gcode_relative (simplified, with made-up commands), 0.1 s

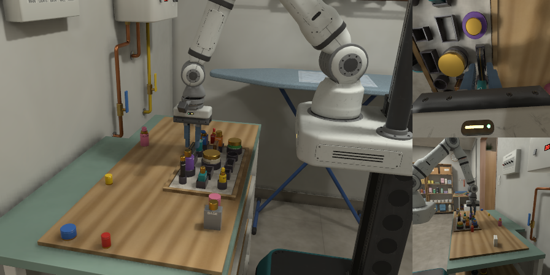R 487 103 91, 0 0 -100, 100 -1 0, 20. Base. Camera 237 1168 544, 18 -91 -37, -98 -20 2

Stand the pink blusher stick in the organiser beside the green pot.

G91 G1 X6.6 Y-4.0 Z14.6 A0.0 B0.0 C1.5 S20.3
